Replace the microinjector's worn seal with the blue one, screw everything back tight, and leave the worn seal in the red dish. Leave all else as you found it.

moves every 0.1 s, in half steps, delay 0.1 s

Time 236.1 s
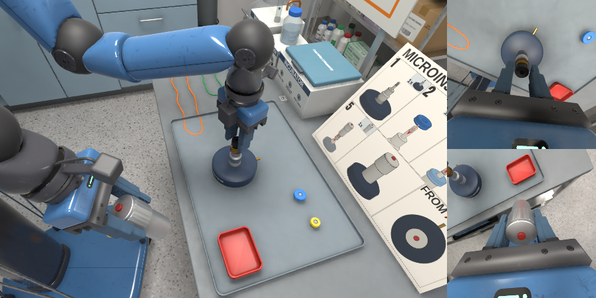C552 R472601293551586502503500400046e375583260 L512614344500600500554500416032e436570363

L500498500500602500500
L500500500500562500500
L498500501500522500500
hold
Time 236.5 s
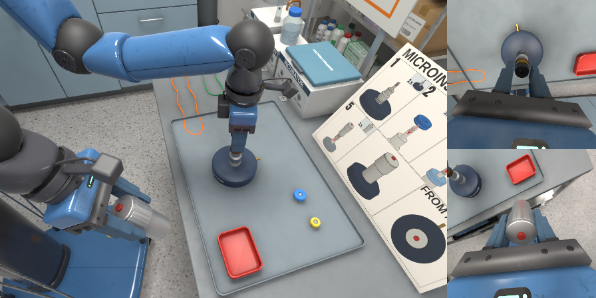C552 R472601293551586502503500400046e375583260 L512614344500600501497501400032e436570363

L500498500500498500468
hold
hold
hold
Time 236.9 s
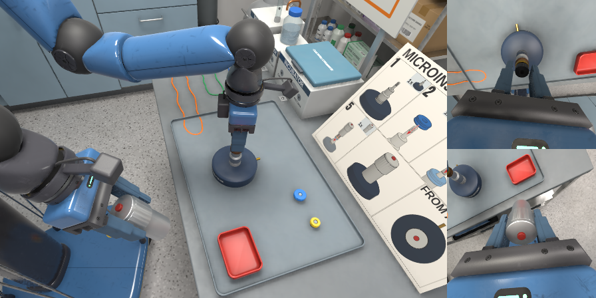C552 R472601293551586502503500400046e375583260 L512614344500600501497501400030e436570363

L498500501500500500500
hold
hold
hold
L498500501500454500500
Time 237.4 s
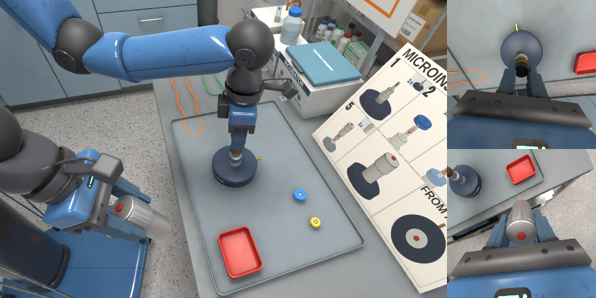C552 R472601293551586502503500400046e375583260 L512614344500600500497500400024e436570363

L499500503500408500500
L499500503500392500500
L498500501500392500500
L498500501500392500500
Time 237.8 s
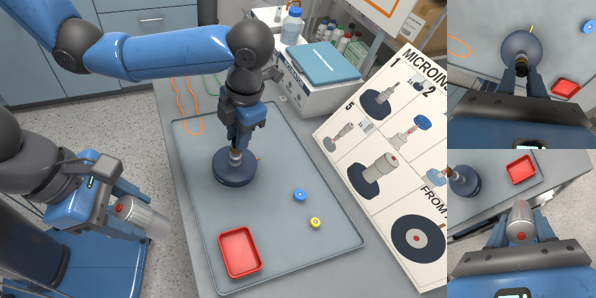C552 R472601293551586502503500400046e375583260 L512614344500600500559500420024e436570363

L498500501500392500500
L498500501500390500500
L498500501500390500500
L498500501500392500500
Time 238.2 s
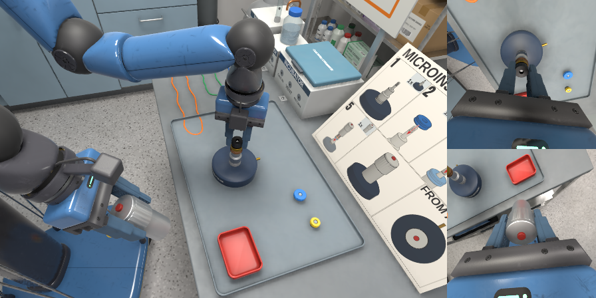C552 R472601293551586502503500400046e375583260 L512614344500600500598500480024e436570363

L498500501500392500500
L498500501500392500500
L498500501500390500500
L498500501500390500500
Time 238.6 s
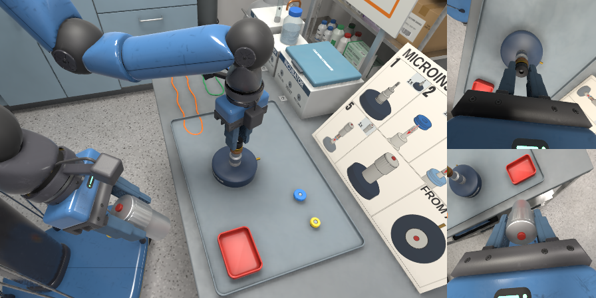C552 R472601293551586502503500400046e375583260 L512614344500600500574500567024e436570363

L500500500500392500500
L501500502501392502500
L501500502500390500500
L501500502500390500500
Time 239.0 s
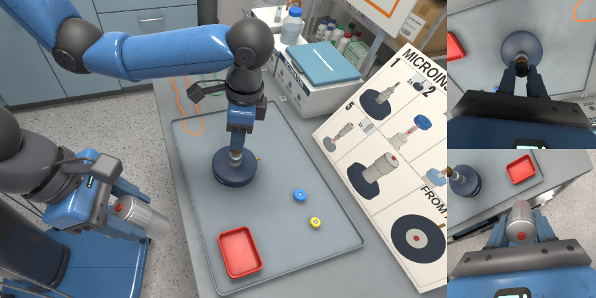C552 R472601293551586502503500400046e375583260 L512614344500600499500501600024e436570363

L501500502500390500500
L499500503500392500500
L499500503500392500500
L499500503501390502500
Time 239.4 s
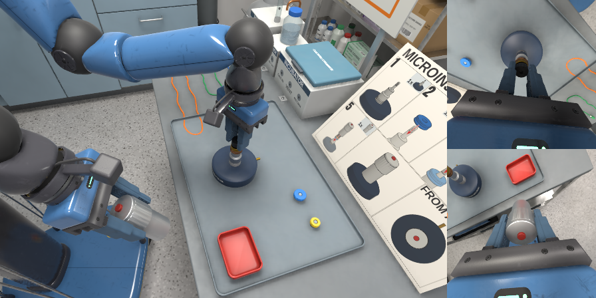C552 R472601293551586502503500400046e375583260 L512614344500600499433501574024e436570363

L499500503501390502500
L499500503500392500500
L499500503500392500500
L499498503501390502500
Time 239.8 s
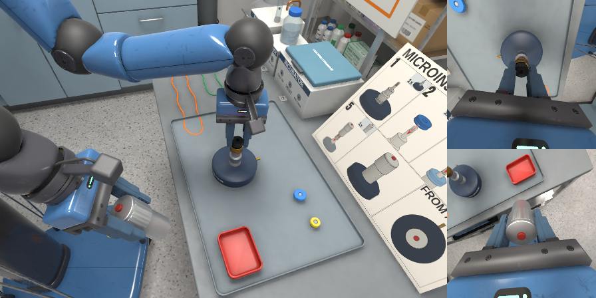C552 R472601293551586502503500400046e375583260 L512614344501600499400501500024e436570363

L499496503501390502500
L499496503500392500500
L499494503502398499500
L498494501502436499500
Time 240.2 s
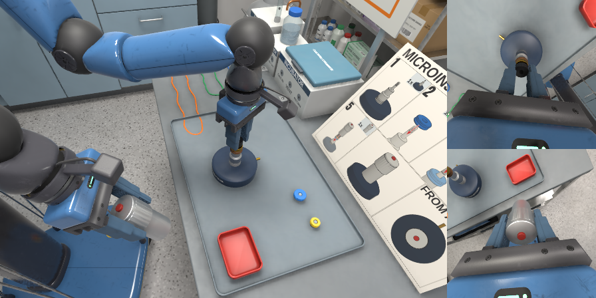C552 R472601293551586502503500400046e375583260 L512613344500600500441500419024e436570363

L498494501
L500496500500498500500
hold
hold
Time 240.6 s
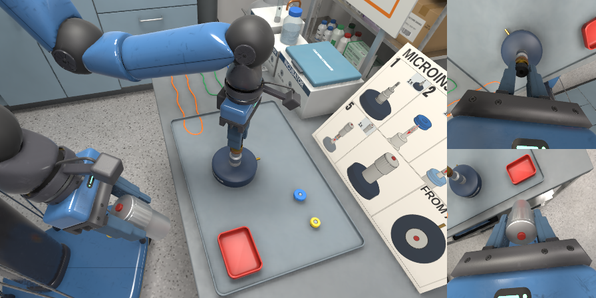C552 R472601293551586502503500400046e375583260 L512612344500600500457500410024e436570363

hold
L499480496
L498464488500502500500
L493472466500508500500
L487492445500512500500
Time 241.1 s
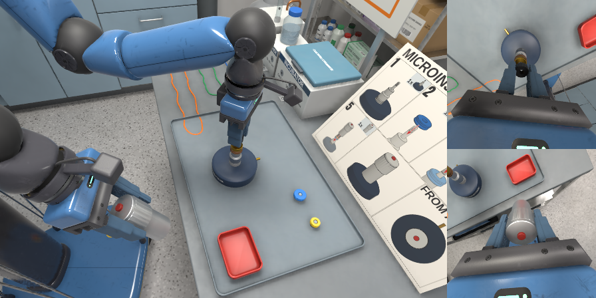C552 R472601293551586502503500400046e375583260 L512608343500600500456500410024e437570362

L485514428500516500500
L487532421500518500500
L489556433500516500500
L491578450498512501500
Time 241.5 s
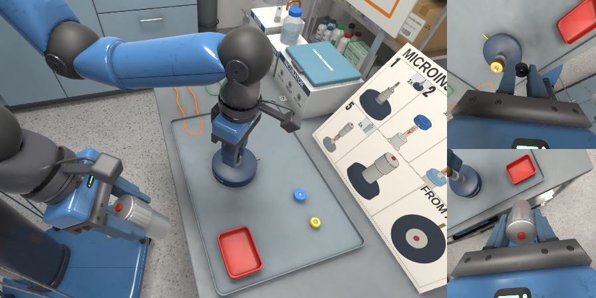C552 R472601293551586502503500400046e375583260 L509611328500600501446501416024e436569356

L493592464497508499500
L494594474499506498500
L496580484
L497560493
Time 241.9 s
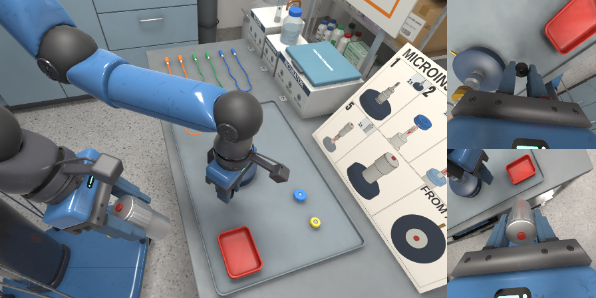C552 R472601293551586502503500400046e375583260 L508630319500600501440500420024e435568353

L499532496
hold
hold
L499500503
